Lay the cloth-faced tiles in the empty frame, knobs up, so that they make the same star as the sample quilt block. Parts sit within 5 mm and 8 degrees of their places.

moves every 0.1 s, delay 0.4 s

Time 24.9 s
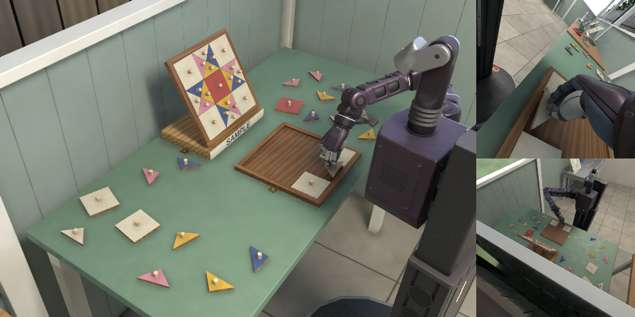C539 R574740543500600500438500422004t512531605i521547606m505548605r491534550l482534545e648684583

R499501500500504500500
R499502500500508500500
R500504500500507500500t503507498r500501500
R500504500
R500505499
R499505499
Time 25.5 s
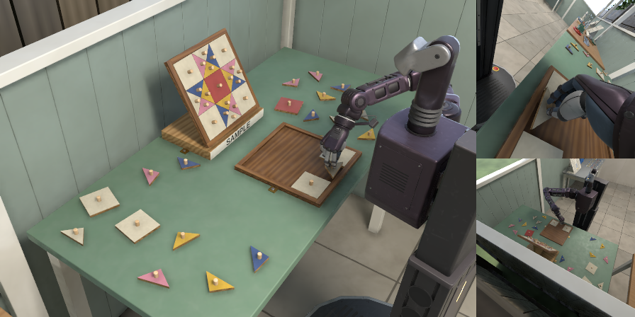C539 R574740543500600500435500424004t512531605i521547606m505548605r491534550l482534545e649684583

R499506499
R500506499
R501505499
R502503499
R501502499
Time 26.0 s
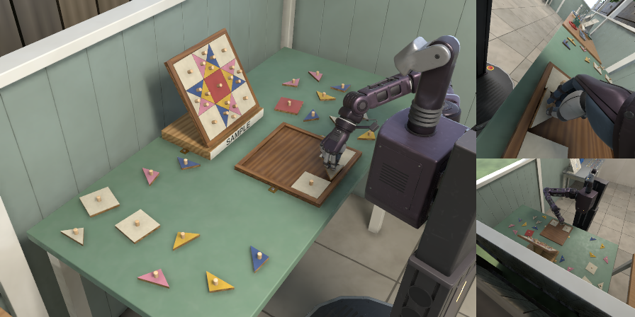C539 R574743543500600500432500427004t513531605i521547606m505548605r491535550l482534545e649685583

hold
R500501499t501507498i498495498m501498499
hold
hold
Rt501505498i499496499m500498499
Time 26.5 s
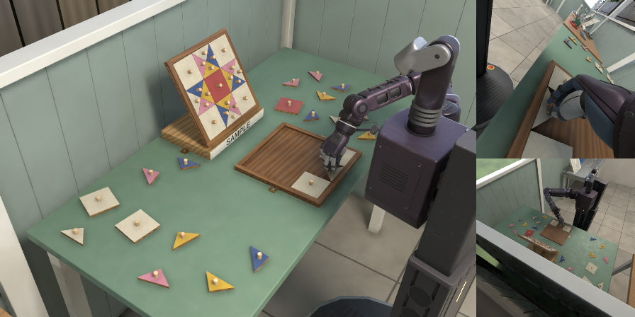C539 R575745543500600500432500427003t513531605i521547606m505548605r491535550l482534545e650686583

R500500499t500502500i500499500m500499500
Rt500499500i500501500m500501500
R499499499t500497500i500503500m500503500
R499498499t500495500i500505500m500505500
R499496499t501490499i500510499m500510500r500499502l500500501
R500491499t501493499i499507499m500506500r500499504l500500502
R499485498t500496500i499504500m500502500l500500503
R494481491500502500500t500499500r500500504l500500501
R488482482500503499500r500500502l500500501
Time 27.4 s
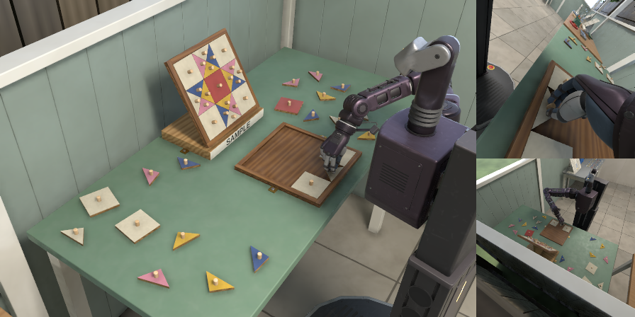C539 R575745543500600500432500427012t512527605i521552606m506553605r491535550l482534545e650686583

R477488468500505500500i500499500l500500501
R470496457500506500500r500500501e447503508
R466500450500507500500
R465500449500507500500
R465499449500507501500
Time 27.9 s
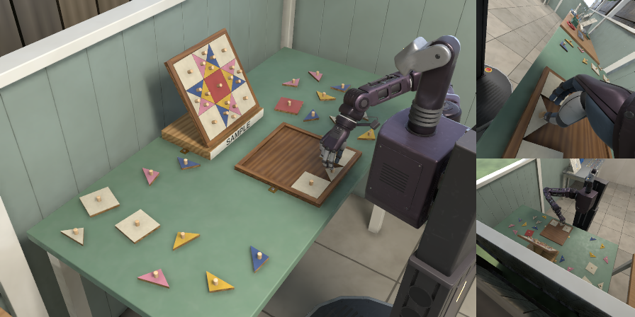C539 R572737538500600500429500429022t513522604i520557606m506556605r492534555l481534548e643684584

R466500450500507501500l501500501
R466500451500508501500
R466500450500508500500
R466500450500507500500l500499500e437510463
R466500449500507501500l500499500e441506458
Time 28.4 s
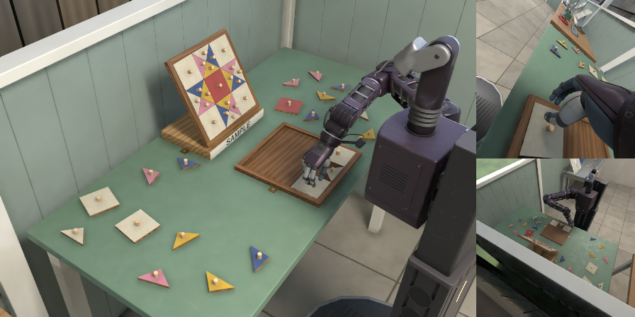C539 R554736513500600500422500438022t513522604i520557606m506556605r492534556l481534549e607690582

R466500451500507501500e447495457
R466500451500507500500l500500501e452494453
R465500450500507500500e458498450
R467501451500507501500e465502448
R470504455500507501500
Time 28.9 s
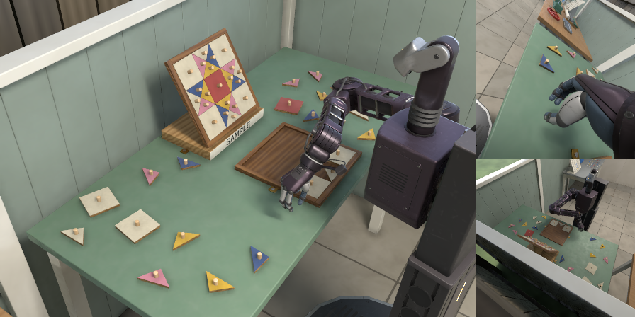C539 R537736488500600500414500449022t513522604i520557606m506556605r492534556l482533549e575694562

R474507462500507501500e481511455
R481510473500505501500e490515467
R488512484500504501500
R494511493
R498507498500501500500
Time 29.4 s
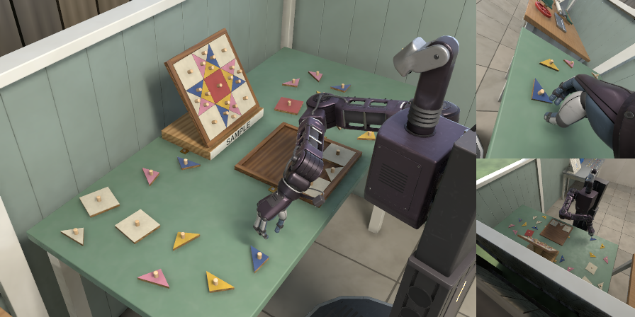C539 R521737463501600500408500460022t513522604i520557606m506556605r492534556l482533550e558695537

R500503500
hold
hold
hold
hold
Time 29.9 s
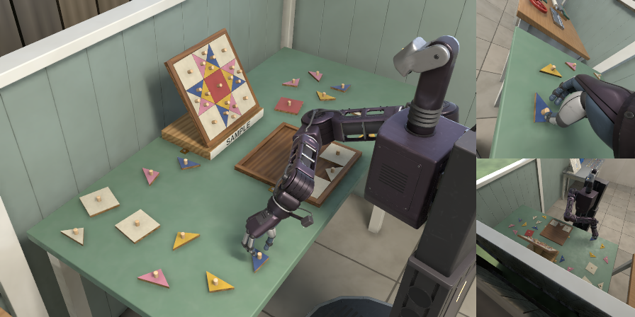C539 R516742457500600500407500465022t513522604i520557606m506556605r492534556l482533550e557699531

hold
R501501501
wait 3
R500504500t500505500i500494500m500495500
R500509501e503512499
R501511501i500494500m500495500e505516499
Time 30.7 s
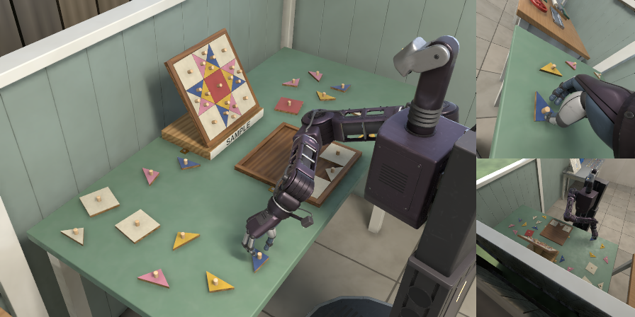C539 R516742458500600500406500465022t513522604i520557606m506556605r492534556l482533550e557699532

R501510500t500504500i500494500m500495500e505515498
R500506500t500504500i500494500m500495500e503509498
R500504500t500504500i500494500m500495500
Rt500501500i500495500m500495500
Rt500504499i499497499m500499499
